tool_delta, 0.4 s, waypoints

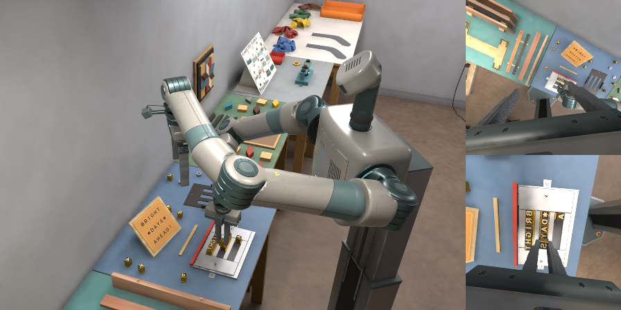R -2 1281 1254, 0 100 0, 93 0 -38, 19. L -133 815 1095, 0 100 0, -26 0 96, 128. Base. Camera 1359, 2 57 82, 100 -3 0

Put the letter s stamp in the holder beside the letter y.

R492500501500499492481 L499501500500500500500 B500500500
